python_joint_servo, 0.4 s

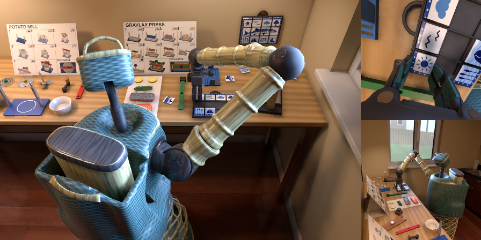R joints 143 36 48 125 -57 -65 138, 563 -114 33, 0 0 -100, -95 -30 0, 49. Torso joints 428. Base. Camera -516 -502 997, 64 29 -71, 38 -92 -4
arm.servo_j([2.495, 0.630, 0.830, 2.186, -0.996, -1.135, 2.411])
arm.gripper.move(0.049)
torso.move(0.428)
base.move(0.000, 0.000, 0.000)

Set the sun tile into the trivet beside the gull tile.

arm.servo_j([2.495, 0.629, 0.830, 2.187, -0.995, -1.134, 2.411])
arm.gripper.move(0.062)
